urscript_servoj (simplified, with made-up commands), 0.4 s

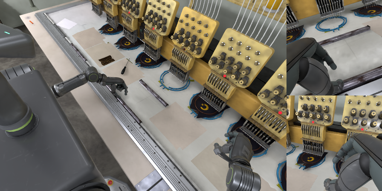R joints 17 32 123 46 -72 36, 617 -251 257, 22 55 -81, 97 0 26, 27, tips 18 24 148, 18 87 149, 7 52 89, -12 48 79, -26 46 71. L joints -6 38 112 50 -57 16, 504 383 41, 7 -38 -92, -100 0 -7, 16, tips 20 -32 147, 18 -81 149, 8 -52 88, -12 -48 78, -26 -47 71. Torso joints 857. Camera 131 -337 975, 39 52 -76, 80 -61 0
right: servoj([0.2956, 0.5672, 2.1472, 0.8089, -1.2491, 0.6315])
right: rq_move(194)
right: set_thumb([0.018, 0.024, 0.148])
right: set_index([0.018, 0.087, 0.149])
right: set_middle([0.007, 0.052, 0.089])
right: set_ring([-0.012, 0.048, 0.079])
right: set_little([-0.026, 0.046, 0.071])
left: servoj([-0.1117, 0.6582, 1.9579, 0.8663, -0.9887, 0.2843])
left: rq_move(218)
left: set_thumb([0.020, -0.032, 0.147])
left: set_index([0.018, -0.081, 0.149])
left: set_middle([0.008, -0.052, 0.088])
left: set_ring([-0.012, -0.048, 0.078])
left: set_little([-0.026, -0.047, 0.071])
set_torso([0.857])

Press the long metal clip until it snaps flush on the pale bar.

right: servoj([0.3037, 0.5623, 2.1380, 0.8067, -1.2543, 0.6288])
right: rq_move(195)
right: set_thumb([0.018, 0.025, 0.148])
right: set_middle([0.008, 0.052, 0.089])
right: set_ring([-0.012, 0.048, 0.078])
right: set_little([-0.025, 0.046, 0.071])
left: servoj([-0.1145, 0.6257, 1.9212, 0.8565, -0.9688, 0.2444])
left: rq_move(214)
left: set_thumb([0.016, -0.030, 0.148])
left: set_little([-0.025, -0.047, 0.071])
set_torso([0.855])
